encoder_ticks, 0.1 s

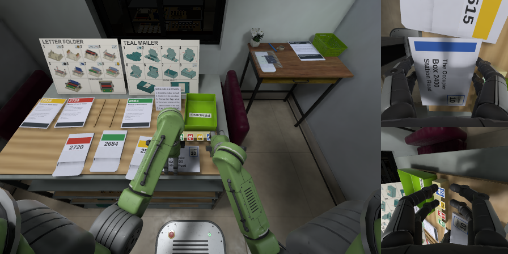R joints -22 -39 45 113 16 -98 -131, 457 -107 93, 64 0 -77, -77 -1 -64, 22, tips 19 -19 146, 18 19 147, -18 19 146, -18 -19 147. L joints -24 -37 84 64 56 -148 -98, 397 79 67, 0 7 -100, 100 0 0, 115, tips 18 66 148, 18 -65 148, -18 -65 148, -18 66 148. Torso joints 728. Base. Head 0 55. Camera 104 0 714, 57 0 -82, 0 -100 0
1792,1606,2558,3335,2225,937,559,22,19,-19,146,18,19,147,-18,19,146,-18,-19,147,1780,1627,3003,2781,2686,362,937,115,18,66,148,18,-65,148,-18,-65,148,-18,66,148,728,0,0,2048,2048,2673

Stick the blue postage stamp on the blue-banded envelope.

1789,1607,2534,3338,2196,984,547,22,19,-19,146,18,19,147,-18,19,147,-18,-19,147,1780,1627,3003,2781,2686,362,937,100,18,55,150,18,-45,151,-18,-45,151,-18,45,151,728,0,0,2048,2048,2673
